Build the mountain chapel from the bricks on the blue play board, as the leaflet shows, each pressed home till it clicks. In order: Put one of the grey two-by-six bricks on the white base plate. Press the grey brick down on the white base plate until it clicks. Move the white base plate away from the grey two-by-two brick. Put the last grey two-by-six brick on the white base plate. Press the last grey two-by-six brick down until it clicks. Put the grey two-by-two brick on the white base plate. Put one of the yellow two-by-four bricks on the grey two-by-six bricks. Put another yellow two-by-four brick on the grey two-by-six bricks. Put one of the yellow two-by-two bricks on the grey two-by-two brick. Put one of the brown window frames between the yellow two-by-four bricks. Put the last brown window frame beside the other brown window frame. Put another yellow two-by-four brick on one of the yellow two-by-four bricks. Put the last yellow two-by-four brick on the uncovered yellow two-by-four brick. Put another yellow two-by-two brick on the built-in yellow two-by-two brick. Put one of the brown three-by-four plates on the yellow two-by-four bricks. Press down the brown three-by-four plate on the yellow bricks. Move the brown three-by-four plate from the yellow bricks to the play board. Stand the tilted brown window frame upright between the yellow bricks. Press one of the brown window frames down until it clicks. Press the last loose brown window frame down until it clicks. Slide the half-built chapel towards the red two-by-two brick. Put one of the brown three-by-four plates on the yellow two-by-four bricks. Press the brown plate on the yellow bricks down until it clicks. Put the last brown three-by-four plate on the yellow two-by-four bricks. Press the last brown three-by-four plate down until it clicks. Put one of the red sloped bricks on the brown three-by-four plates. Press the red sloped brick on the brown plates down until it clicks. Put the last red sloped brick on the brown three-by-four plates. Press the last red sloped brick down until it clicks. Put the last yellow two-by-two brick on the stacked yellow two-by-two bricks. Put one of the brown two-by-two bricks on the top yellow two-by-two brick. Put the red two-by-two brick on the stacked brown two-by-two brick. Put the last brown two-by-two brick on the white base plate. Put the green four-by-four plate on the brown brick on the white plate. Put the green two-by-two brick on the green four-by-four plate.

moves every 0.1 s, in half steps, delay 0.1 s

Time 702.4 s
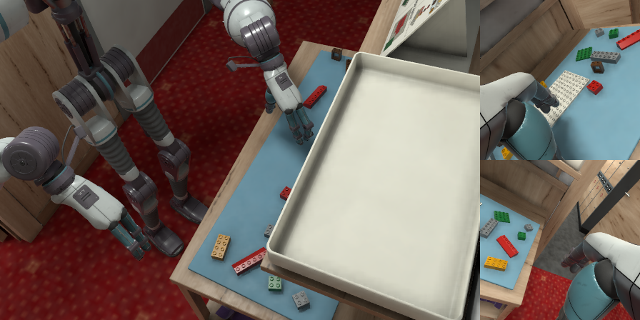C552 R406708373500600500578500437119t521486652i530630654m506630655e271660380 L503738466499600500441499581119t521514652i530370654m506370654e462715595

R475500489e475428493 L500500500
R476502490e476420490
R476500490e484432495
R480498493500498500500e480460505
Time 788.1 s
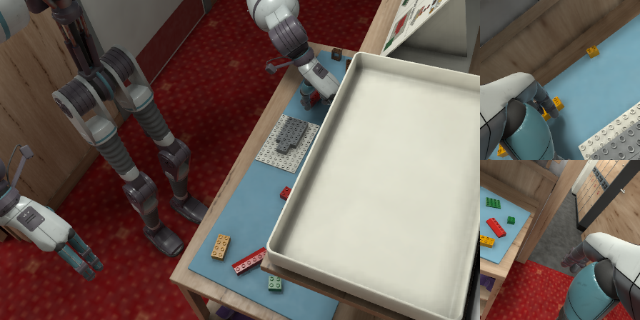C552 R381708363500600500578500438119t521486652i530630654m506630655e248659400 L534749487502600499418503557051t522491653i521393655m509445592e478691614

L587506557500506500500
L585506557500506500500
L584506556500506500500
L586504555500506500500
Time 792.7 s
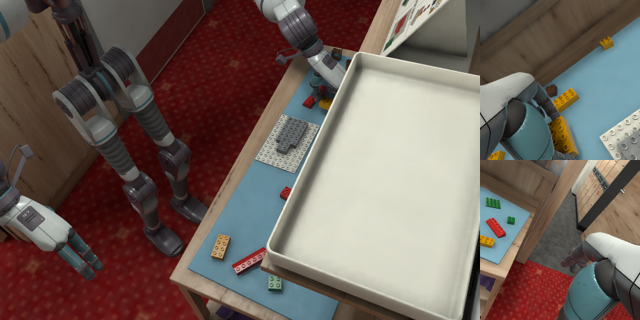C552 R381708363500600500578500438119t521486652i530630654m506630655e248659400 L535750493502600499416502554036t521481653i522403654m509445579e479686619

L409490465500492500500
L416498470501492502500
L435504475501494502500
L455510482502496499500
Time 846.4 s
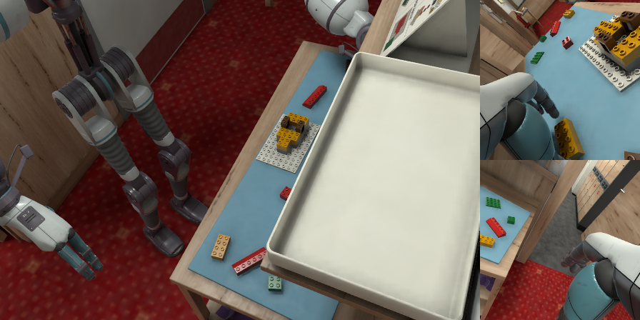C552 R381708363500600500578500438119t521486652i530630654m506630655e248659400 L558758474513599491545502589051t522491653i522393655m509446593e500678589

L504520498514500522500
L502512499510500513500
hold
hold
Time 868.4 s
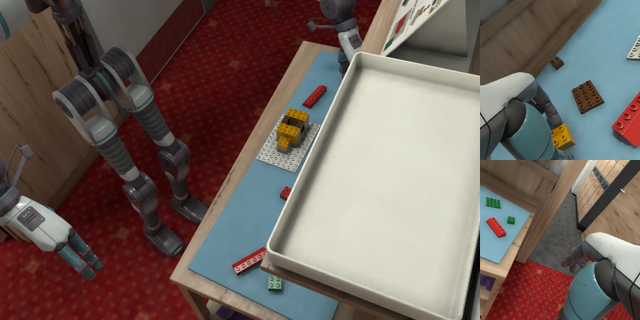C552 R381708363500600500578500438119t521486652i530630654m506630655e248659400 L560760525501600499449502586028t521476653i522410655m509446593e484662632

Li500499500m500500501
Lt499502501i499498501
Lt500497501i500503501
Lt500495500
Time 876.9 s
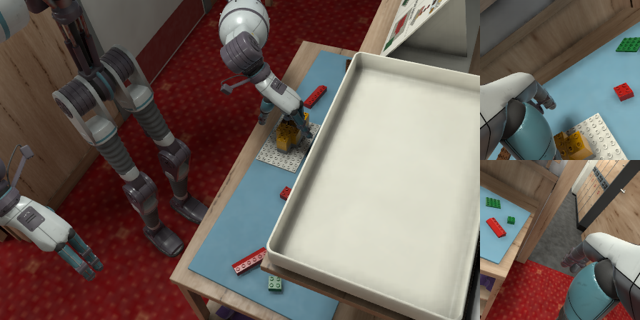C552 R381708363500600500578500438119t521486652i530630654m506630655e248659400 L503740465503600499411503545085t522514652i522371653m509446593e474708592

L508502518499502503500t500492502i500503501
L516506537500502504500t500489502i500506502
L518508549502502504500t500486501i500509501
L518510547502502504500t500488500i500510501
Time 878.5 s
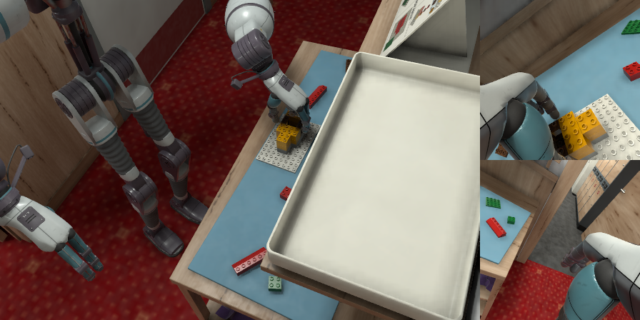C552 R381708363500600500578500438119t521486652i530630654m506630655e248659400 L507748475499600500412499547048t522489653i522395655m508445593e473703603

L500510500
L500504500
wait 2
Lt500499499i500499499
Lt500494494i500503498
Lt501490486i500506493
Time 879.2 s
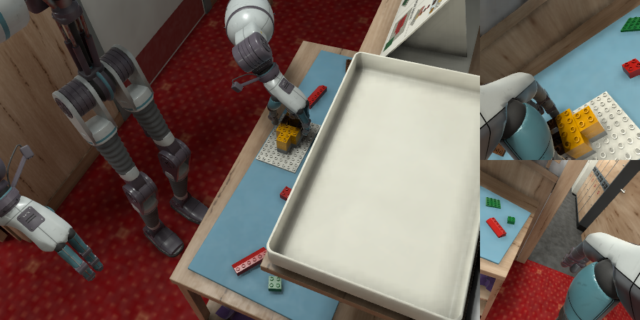C552 R381708363500600500578500438119t521486652i530630654m506630655e248659400 L507750475499600500412499547049t522490653i522394655m508446593e472703603

Lt502489481i501509487
Lt502492486i503509484
Lt501492493i502508489
Lt500492497i502508494m500500498
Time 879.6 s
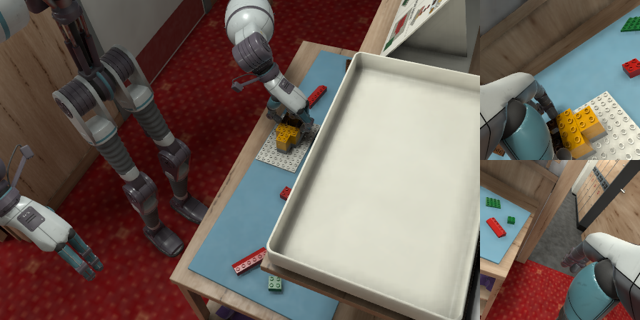C552 R381708363500600500578500438119t521486652i530630654m506630655e248659400 L507751475499600500412499547034t524478636i523402642m508446593e472703603

Lt500493498i500505498m500501496
Li501504499
Lt501496499m500500496
Lt501497499i501503498m500500496
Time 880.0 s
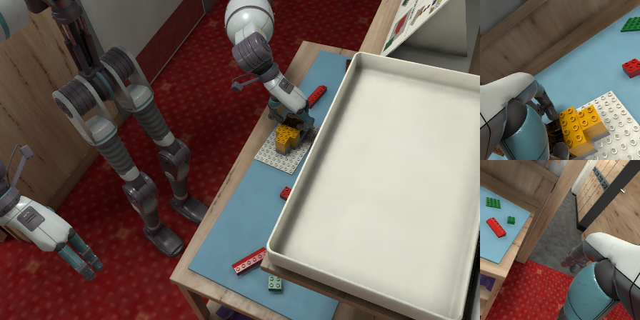C552 R381708363500600500578500438119t521486652i530630654m506630655e248659400 L507750476499600500412499547023t524471633i524409636m508446589e472703603

Lt501496499i501504497m500500496
Lm500500496
Li500503499m500500496
Lt500498500i500503500m500500496
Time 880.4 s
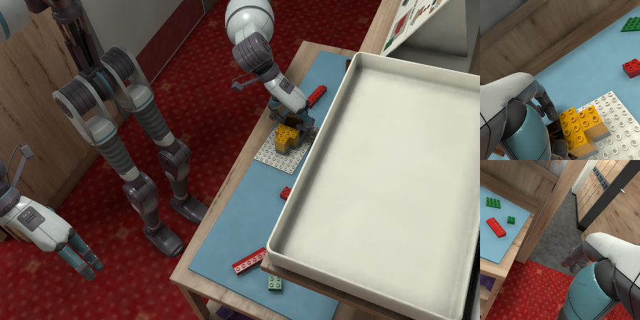C552 R381708363500600500578500438119t521486652i530630654m506630655e248659400 L507750475499600500412499547019t524468632i525411634m508446584e472703603

Lt500498500m500500497
Lt500498500i500503500m500499498
Lt500498499i500504499m500499498
Lt500497499m500498498
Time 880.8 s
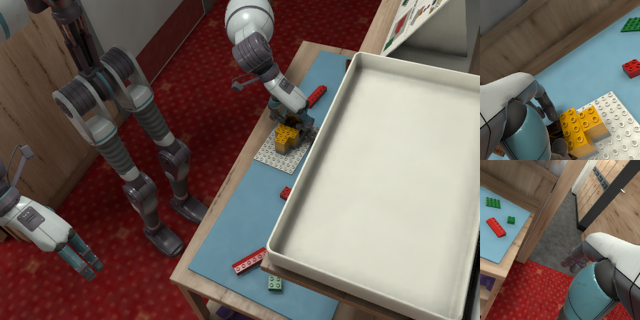C552 R381708363500600500578500438119t521486652i530630654m506630655e248659400 L507750475499600500412499547017t524466632i525412635m508446580e472703603

hold
hold
hold
hold
Lt500497500
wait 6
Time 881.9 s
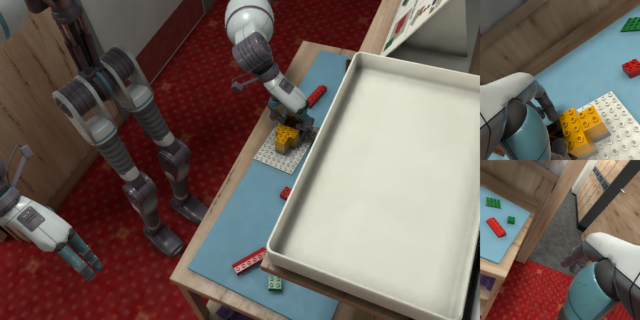C552 R381708363500600500578500438119t521486652i530630654m506630655e248659400 L507750475499600500412499547018t524466633i525412635m508444578e472703603

hold
hold
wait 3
Lt500497499i500503499
Li500502500
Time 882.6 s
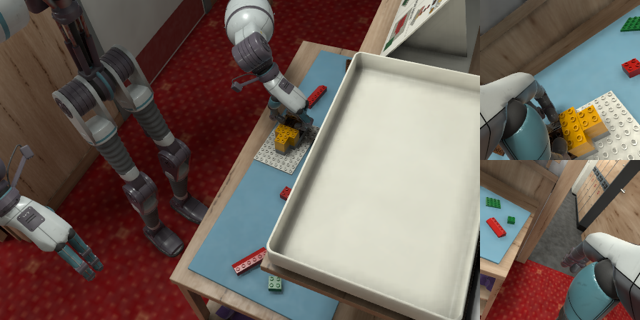C552 R381708363500600500578500438119t521486652i530630654m506630655e248659400 L507750476499600500412499547015t524465632i526415634m508444578e472703603

hold
Lt500498499i500502500
Lt500505502i500499502m500501511
hold
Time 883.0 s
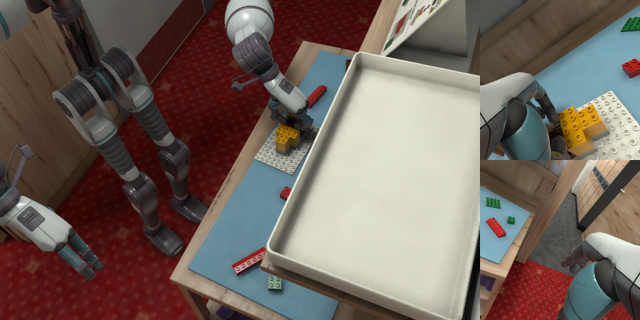C552 R381708363500600500578500438119t521486652i530630654m506630655e248659400 L507750475499600500412499547012t524463632i526417634m508444578e472703603

hold
Lt500506501i499497500m500500506
Lt500511502i499493500
Lt500513502i498491501
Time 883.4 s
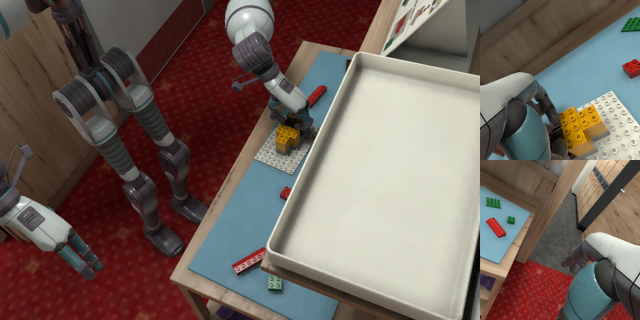C552 R381708363500600500578500438119t521486652i530630654m506630655e248659400 L507750475499600500412499547017t524467633i526416636m508445590e472703603

Lt501517508i498490507
Lt498519513i497493510
Lt498519516i498490516
Lt498510512i499494511
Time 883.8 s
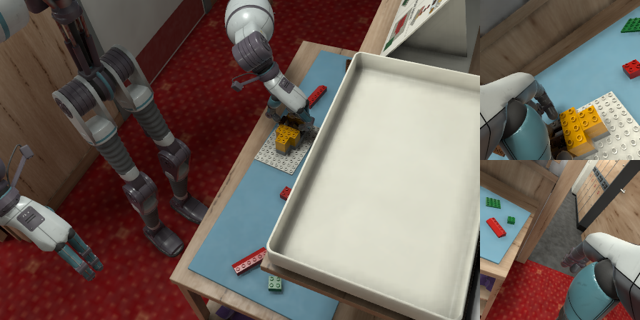C552 R381708363500600500578500438119t521486652i530630654m506630655e248659400 L507750475499600500412499547041t523486641i523403642m508445593e473703603

Lt501498506
Lt501495502i500496502
Lt502496500
Lt501499500
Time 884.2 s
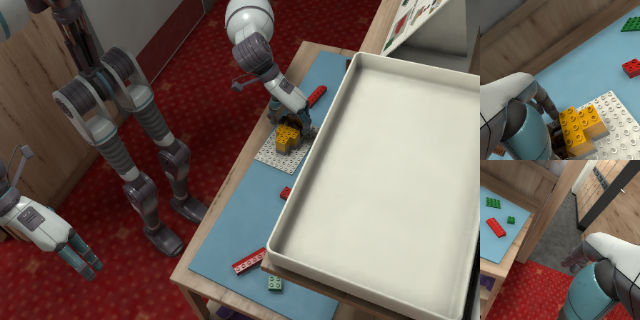C552 R381708363500600500578500438119t521486652i530630654m506630655e248659400 L507750475499600500412499547052t523492653i522395654m508445593e472703603

Lt499499500
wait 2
Lt499500500
L500498500
L500496500
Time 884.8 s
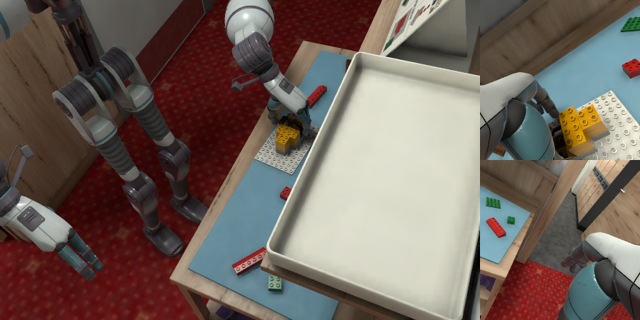C552 R381708363500600500578500438119t521486652i530630654m506630655e248659400 L507750475499600500412499547052t522491653i522393655m508445593e472703603

L500492500
L500484500
L500474500
L500470500
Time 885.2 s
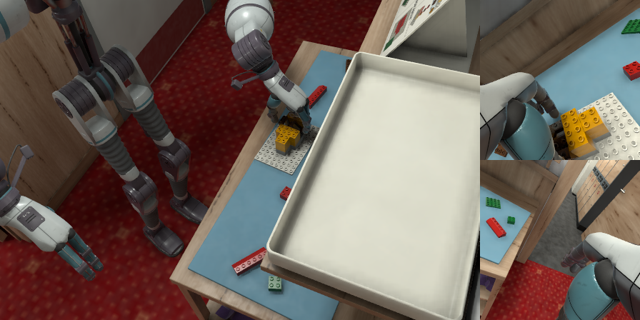C552 R381708363500600500578500438119t521486652i530630654m506630655e248659400 L507748475499600500412500547052t522491653i522393655m508445593e473703603

L500468500
L500476500
L500488500
hold
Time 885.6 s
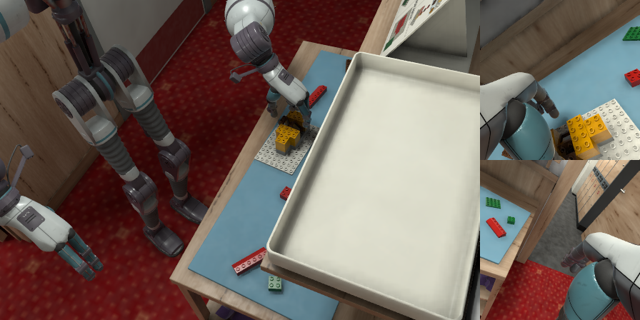C552 R381708363500600500578500438119t521486652i530630654m506630655e248659400 L507742475500600500412500547052t522491653i522393655m508445593e474702603

hold
L513498510500506500500t500497500i500504499
L529496522500512500500i500502500
L548500536500518500500t500494500i500506500m500500498e522446552
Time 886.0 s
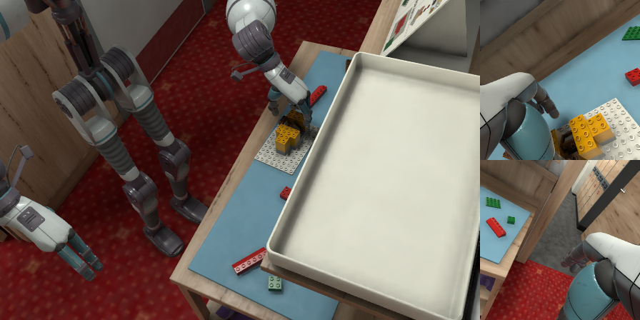C552 R381708363500600500578500438119t521486652i530630654m506630655e248659400 L509742477500600500413500549049t522490653i522395654m508445593e475701604

L559508547500524500500t500499500i500501499m500500501e524432562
L570512553498526501500t500499500i500502500m500500501e521424565
L574512558498528501500t498500499i500499499
L578516561498530501500t498500499
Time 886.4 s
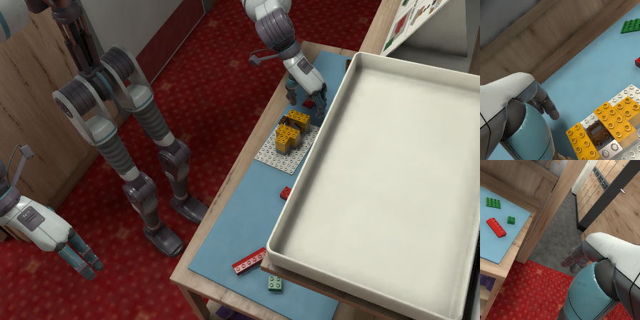C552 R381708363500600500578500438119t521486652i530630654m506630655e248659400 L522743487500600501423499564045t522487653i522398654m508445593e480688616

L577520559498530501500
L577522559498530501500t500501500
L577524559498530501500t501500500
L574524556498528501500
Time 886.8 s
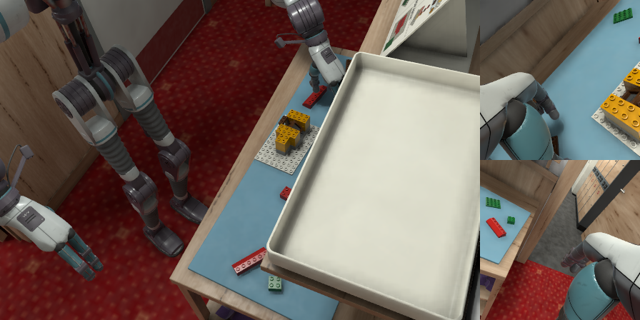C552 R381708363500600500578500438119t521486652i530630654m506630655e248659400 L538747499500600501440499580046t520487652i522397653m508445593e483672625

L567524550498524501500
L554520540497520499500t499500500
L538516529499516498500
L520510516
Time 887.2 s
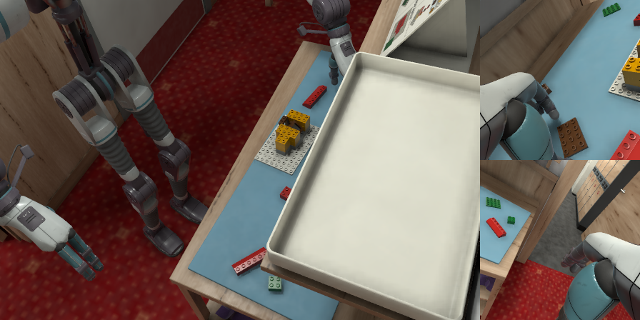C552 R381708363500600500578500438119t521486652i530630654m506630655e248659400 L551752509500600500455500589046t520487652i522397653m508445593e486665627

L506504504
L500500500500500500500t502500500
hold
hold
L496508486t499500500
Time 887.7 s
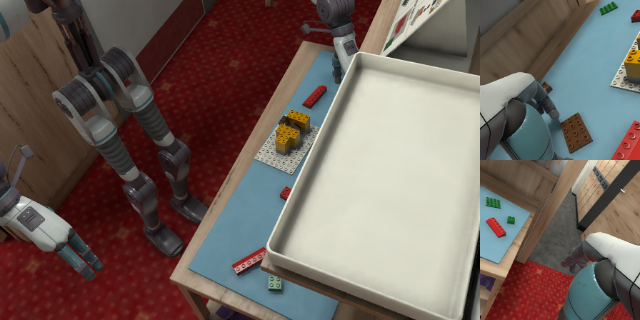C552 R381708363500600500578500438119t521486652i530630654m506630655e248659400 L552753510501600500457500590046t521487652i522397653m508445593e486664627

L493518473
L492530471501498502500
L494534476
L495532487
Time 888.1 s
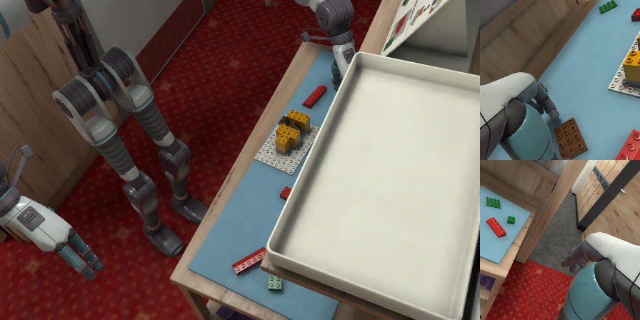C552 R381708363500600500578500438119t521486652i530630654m506630655e248659400 L551757505499600500456499590046t520487652i522397653m508445593e487669624

L496524495
L501514502
hold
L500502500
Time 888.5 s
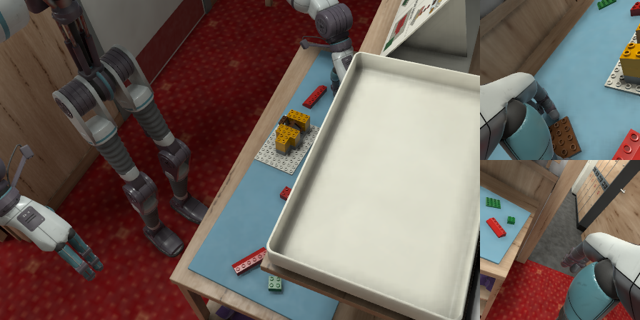C552 R381708363500600500578500438119t521486652i530630654m506630655e248659400 L551761504500600500456500590046t520487652i522397653m508445593e486673621

hold
L500504500t501500499i500501497
L500512500t502496493i501505491
L500522500t503492486i502508486
L499524498t503488483i502509486
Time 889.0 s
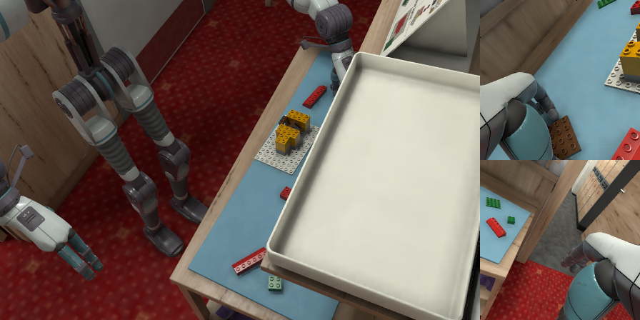C552 R381708363500600500578500438119t521486652i530630654m506630655e248659400 L551762505500600501456499590043t521487649i522402647m508445593e486673621

L500520496497500499500t502489487i502509491
Lt500496498i500502501m500500499
L500504500t499496501i500504503m500500498
L500506500t499496501i500505502m500500496
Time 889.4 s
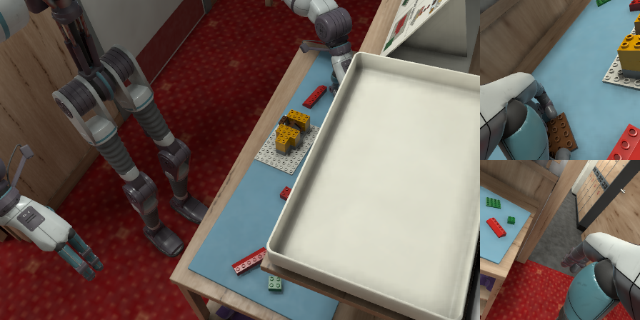C552 R381708363500600500578500438119t521486652i530630654m506630655e248659400 L551765504500600500456500590033t524479637i524405638m508445593e486675621

Li500503501
Lt500496500m500500497
L500506500
L498490501503498501500
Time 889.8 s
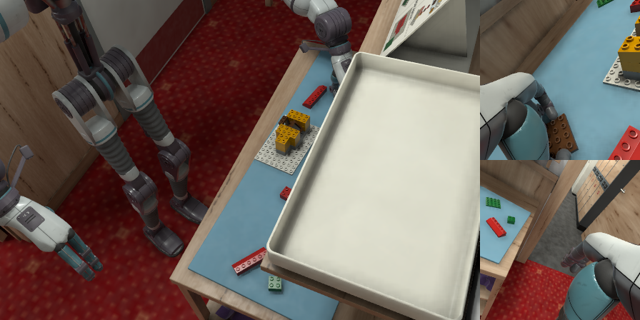C552 R381709363500600500578500438119t521486652i530630654m506630655e248659400 L551764504500600499456501590033t523479638i524406640m508445588e486675621

L495470498503492501500
L483450492500484500500i501504499
L467440484500478500500t500496499i501505498
L443444474500474500500t500495499i501506498m500500499
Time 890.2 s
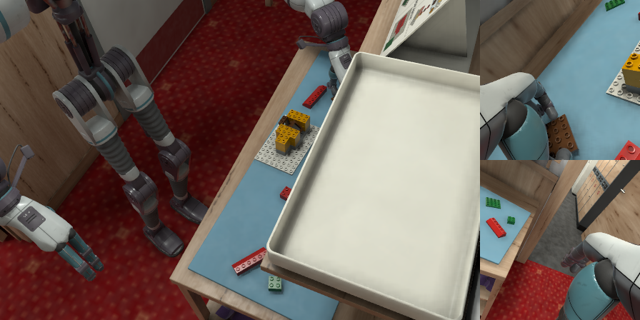C552 R382708363500600500578500438119t521486652i530630654m506630655e248659400 L548757503500600500448500586033t523479638i524406640m508445588e485672623

L429448465500472500500
L421458457502472499500t500493499i501506499m500500498
L420464454502474499500i501507498
L416472451500474500500t500492498i501508498e488552471
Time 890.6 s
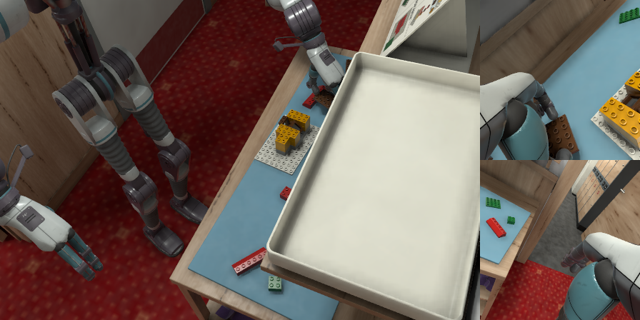C552 R381708363500600500578500438119t521486652i530630654m506630655e248659400 L533747495500600500432500573033t523479638i524406640m508445587e482675624

L418476450500474500500e487560460
L426486453503476501500t501491498i501509498m500500499e484566452
L438492457503480501500e483562451
L454508469503484501500t500489498i501510497m500500498e485548461
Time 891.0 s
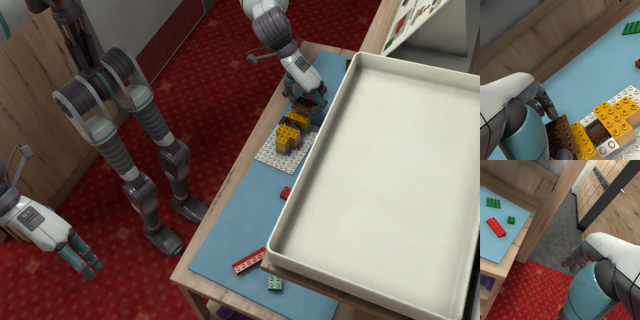C552 R381708363500600500578500438119t521486652i530630654m506630655e248659400 L517742485500600499419501559033t523479638i524406640m508445586e479688617

L471518482502490499500e486536473
L488512492t500488498i501512497m500500498
hold
Lt501487497i502513496m500500498
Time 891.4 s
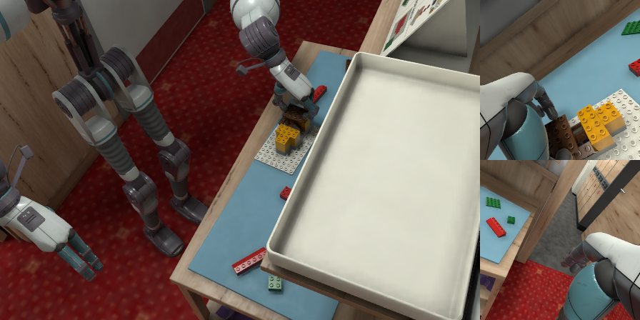C552 R381708363500600500578500438119t521486652i530630654m506630655e248659400 L511744481500600500416500554033t523479639i524406640m509445584e476695611

L500500500501500502500
Lt501485497i502514496
L500500500
L500502500t501484496i503516495m500499499
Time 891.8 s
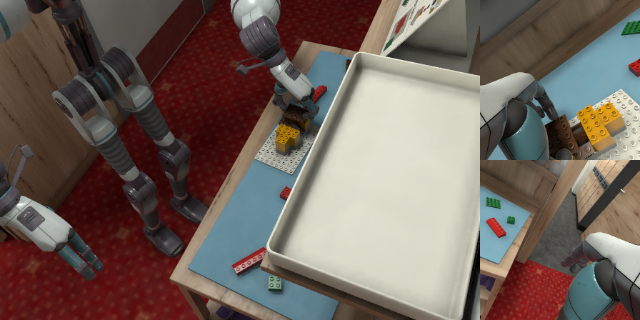C552 R381708363500600500578500438119t521486652i530630654m506630655e248659400 L511744481500600500416500554033t523479639i524406640m509445582e476695611

L503506501496500502500
L503508501493498503500
L504510500492498506500t501482495i502518494m500500498
L504510500492500506500
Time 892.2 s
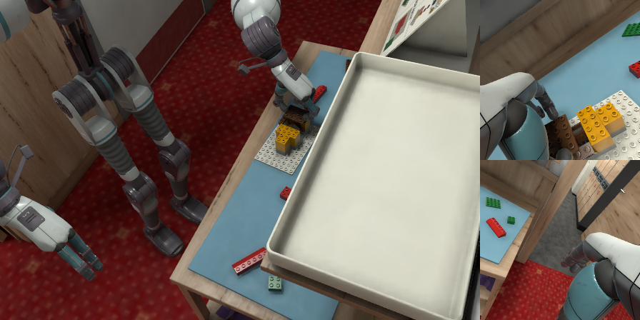C552 R381708363500600500578500438119t521486652i530630654m506630655e248659400 L511745481498600497415500553033t524479639i524406640m509444581e475695612

L502508499493500503500
L500508500
L500508500
L500508500
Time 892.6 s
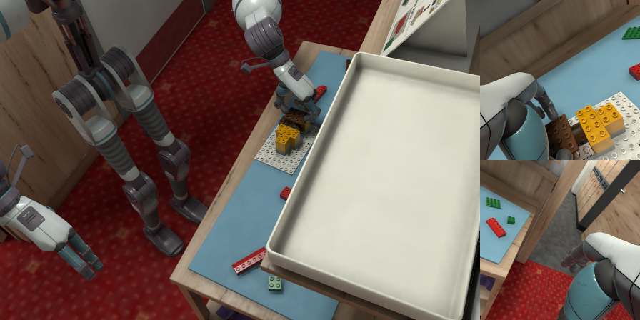C552 R381708363500600500578500438119t521486652i530630654m506630655e248659400 L512747481496600493415500553033t524479639i524406640m509444579e474695614

L499512498
L500514500
hold
hold
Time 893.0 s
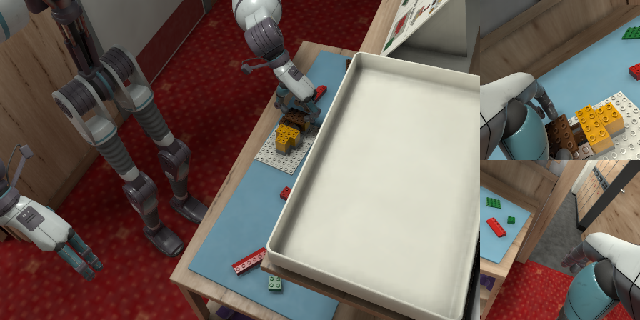C552 R381708363500600500578500438119t521486652i530630654m506630655e248659400 L512747481496600493415500553033t523479638i524406640m509444579e474695614

L497508499507500495500
L495506498513500490500
L495506498509500492500
L497504497
